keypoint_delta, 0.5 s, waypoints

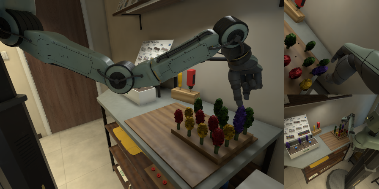R 349 233 504, 14 98 -15, 75 0 66, 31, tips 20 21 149, 20 91 150, 8 52 90, -13 49 80. Base. Camera 446, -3 35 93, 100 8 0

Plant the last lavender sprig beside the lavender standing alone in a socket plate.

R499535501508500506494501494t500506500i500492500m500500500r500500500 B500500500
